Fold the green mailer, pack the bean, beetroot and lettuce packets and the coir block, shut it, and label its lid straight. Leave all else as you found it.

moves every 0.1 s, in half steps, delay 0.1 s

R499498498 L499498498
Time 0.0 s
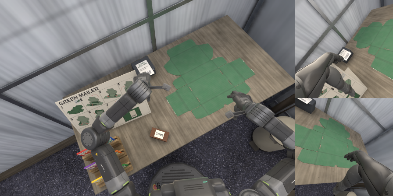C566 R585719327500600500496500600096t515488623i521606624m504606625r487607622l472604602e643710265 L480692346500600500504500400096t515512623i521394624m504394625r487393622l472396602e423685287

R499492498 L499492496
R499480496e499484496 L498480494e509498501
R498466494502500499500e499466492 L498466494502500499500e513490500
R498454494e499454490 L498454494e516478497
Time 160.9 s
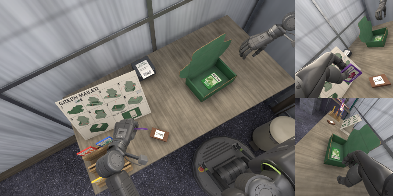C566 R615708394493600498402493482041t515519625i521575625m504575625r488576621l473578609e704665359 L469683296512596527488528405002t516464625i523445625m507447626r490458556l478459551e496657196

L591508561510526497500
L591508561510528497500
L591510561510528497500
L589510562510528497500
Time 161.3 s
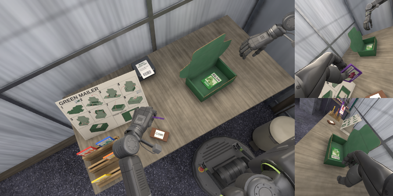C566 R615708394493600498402493482041t515519625i521575625m504575625r488576621l473578609e704665359 L488686309519593530470535411002t515464625i524445625m505447626r490457556l478459551e492657202

L591510561510526497500
Re502500499 L589510562510526497500e478494562
L587512562510526497500
L581514569510526497500
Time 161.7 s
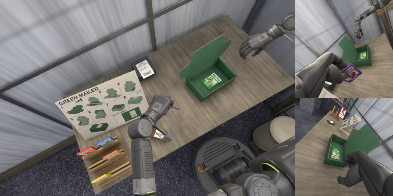C566 R615708394493600498402493482041t515519625i521575625m504575625r488576621l473578609e704665359 L507688322527591531454541421002t515464625i524445625m505447626r490457556l478459551e488657213

L578524572510526497500
L571530576510526497500
L567534577510524497500t499487495
L567534577510524497500
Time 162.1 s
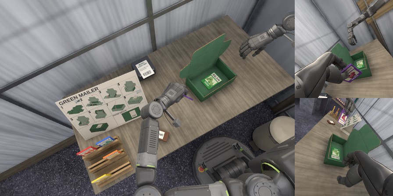C566 R615709395493600498402493482041t515519625i521575625m504575625r488576621l473578609e704665359 L523693338535588531441546434002t515464625i524445625m505447626r490457556l478459551e484658232

L567534577508524498500e513550605
L566532575508522498500e522564602
L568536575510520497500
L572536567509514495500
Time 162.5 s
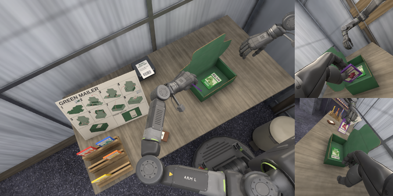C566 R615709395493600498402493482041t515519625i521575625m504575625r488576621l473578609e704665359 L537701355542586529432551448002t515464624i524445625m505447626r490457556l478459551e487668255

L578538561508510493500e541560575
L580540554508504493500e543560562
L583546549508502491500e545556557
L572548542507500489500e544550547
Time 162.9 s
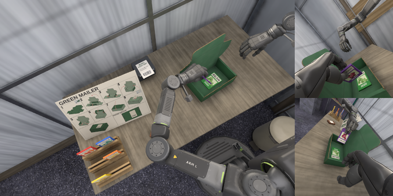C566 R615709395493600498402493482041t515519625i521575625m504575625r488576621l473578609e704665359 L553709368549582529430557457002t515464624i524445625m505447626r490457556l478459551e495680271

L562554535508498491500e547560535
L544558526506498494500e547564523
L530560516504500494500
L517550507
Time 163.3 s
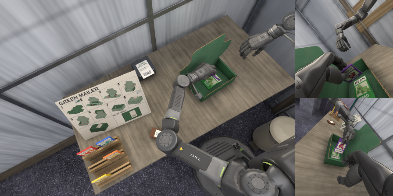C566 R615709395493600498402493482041t515519625i521575625m504575625r488576621l473578609e705665359 L568722377554577533434563460002t515464624i524445625m505447626r490457556l478459551e507694280

L509536503
L502518499
L499506498500498500500
hold
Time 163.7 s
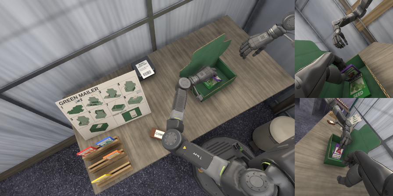C566 R615709395493600498402493482041t515519625i521575625m504575625r488576621l473578609e704665359 L570729378555577534435564460002t515464624i524446625m505448625r490457556l478459551e509698280

hold
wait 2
L497498497
L496498495
L496498495
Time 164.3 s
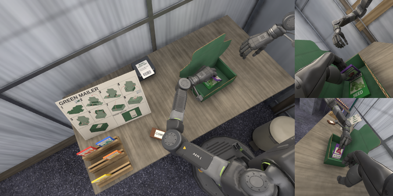C566 R615709395493600498402493482041t515519625i521575625m504575625r488576621l473578609e704665359 L569729378554577534435564459002t515464624i524446625m505448625r490457556l478459551e509698280

hold
hold
L501492497t500488497i499504499
Lt500495499i500502500m500503499
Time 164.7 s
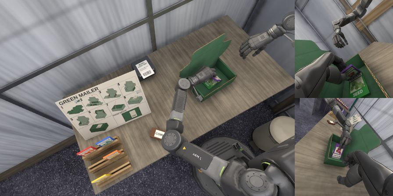C566 R615709395493600498402493482041t515519625i521575625m504575625r488576621l473578609e704665359 L569729378555577534435564459002t515464624i524446625m505448625r490457556l478459551e509698280

L494508496496500508500t500501500i500499500m500499500
L486528490490500516500
L486530490489500518500t500501500i500498500m500498500
L491526492489500518500t500501499i500497500m500497500
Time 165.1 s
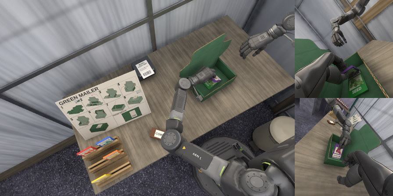C566 R615709395493600498402493482041t515519625i521575625m504575625r488576621l473578609e704665359 L568732377550580532432559457006t515467625i524445625m505447625r490457556l478459551e508696280

L494522496488500516500t500503499i500495500m500495500e495472516
L494522496488500516500t500508499i501488500m500486500r500502504l500501504
L494520496489500518500t500514499i501482500m500481499r500501503l500501503
L494516494490500520500t501518498i499482499m501478498r500502507l501502506
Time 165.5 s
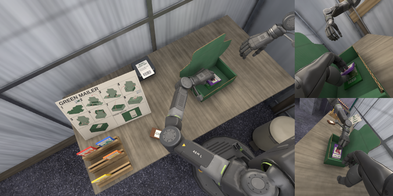C566 R615709395493600498402493482041t515519625i521575625m504575625r488576621l473578609e704665359 L566737376540588525425547453017t515472625i524439625m505439626r490458557l478459552e507691283

L494514494488500521500t500510500i499490500m501490500
L494514494488500521500t500503500i499497500m501498500r500500504l501501504
L491510492486502523500t500498501m500503501r500500502l500500502
L486498490486500521500t500496500r500500502
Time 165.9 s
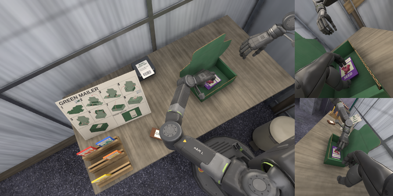C566 R615709395493600498402493482041t515519625i521575625m504575625r488576621l473578609e704665359 L564742375525596516419529449048t515486624i524423625m506422625r490459564l479461558e507683287

L484466488490500516500l500500501e489446512
L486438488494500508500t500498500e482442502
L486430490
L488438489
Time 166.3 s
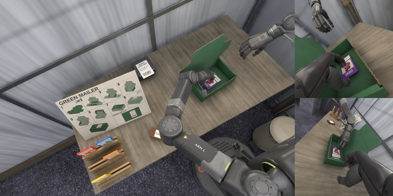C566 R615709395493600498402493482041t515519625i521575625m504575625r488576621l473578609e704665359 L561736373515598510416518448044t515483624i524423625m506424625r490459566l479461559e504674288

L486440490
L481444487500498500500
L457456472500490500500
L428472454498480501500e453468433
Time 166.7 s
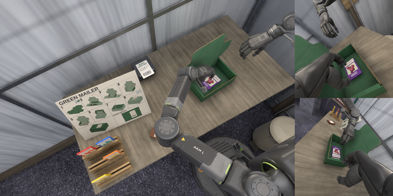C566 R615709395493600498402493482041t515519625i521575625m504575625r488576621l473578609e705665359 L558724371515598509417518447044t515482624i524423625m506424625r490459566l479461559e501668286

L412478442498472501500e449468418
L410478441500472500500e455472412
L412480440498472501500e462478413
L413478444498472501500e470478411
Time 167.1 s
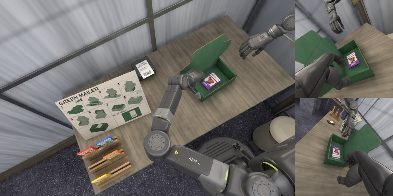C566 R615708395493600498402493482041t515519625i521575625m504575625r488576621l473578609e705665359 L539718359513599512429517432044t515482624i524423625m506424625r490459566l479461559e489660265

L413482444498472501500e475486414
L413476446498472501500e481484414
L412484442496472499500e486490416
L413474446498474501500e492486421
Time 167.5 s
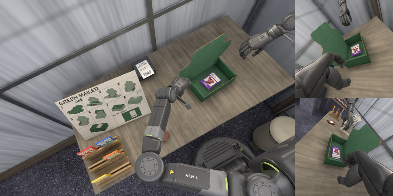C566 R615709395493600498402493482041t515519625i521575625m504575625r488576621l473578609e704665359 L521715348510599512444516418044t515482624i524423625m506424625r490459566l479461559e485657247

L412480442498474501500e496492422
L413480444498472501500e499494425
L413478444498472501500e503494425
L415480443498472501500e506498433
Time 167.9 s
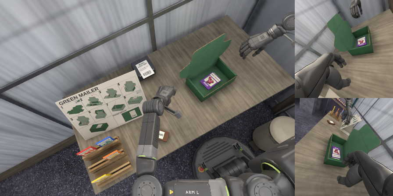C566 R615708395493600498402493482041t515519625i521575625m504575625r488576621l473578609e704665359 L504711338508599513459515410044t515482624i524423625m506424625r490459566l479461559e484656234

L413476444498472501500
L413480446498472501500
L413480446498472501500
L415478445499472503500
